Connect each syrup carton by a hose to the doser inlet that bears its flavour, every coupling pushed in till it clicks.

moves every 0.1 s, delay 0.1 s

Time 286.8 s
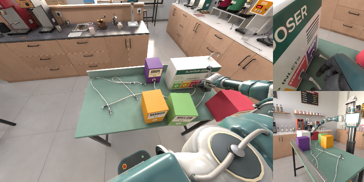C553 R629652379470586541596526513015t515526624i515568625m506544574r490540566l478539559e613558286

R456488492500528498500
R454488492500529497500
R454489492500530497500
R454489492499530498500
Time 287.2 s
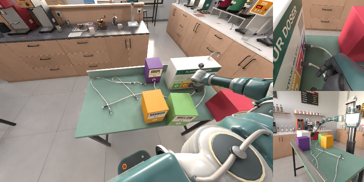C553 R614647376491587549594523477015t515526624i515568625m506544574r490540566l478539559e612558289

R454490492498530499500
R454490492498530499500e475502538
R454490493498530498500e472501537
R456489494498530498500e469501537
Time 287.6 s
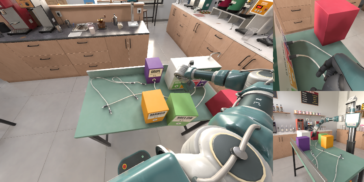C553 R596642373514587547577521439015t515526624i515568625m506544574r490540566l478539559e604559302

R457491494498530498500
R460490496498530498500
R461491496498529499500
R462491497498529499500
